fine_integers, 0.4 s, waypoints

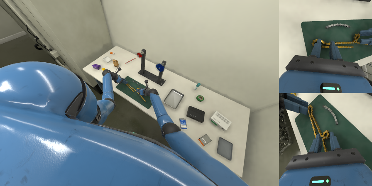R 543 279 34, 27 71 -65, 82 -52 -23, 30. L 564 451 40, 49 -41 -77, -47 -86 17, 30. Camera 91 33 810, 46 25 -85, 47 -88 0
54284,27934,3378,-21830,-10488,-8138,3007,56385,45065,3961,26234,-5891,8612,3010

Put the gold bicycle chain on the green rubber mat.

53559,26006,5067,-21863,-10527,-8144,3004,55134,45805,5460,26153,-5853,8672,3010
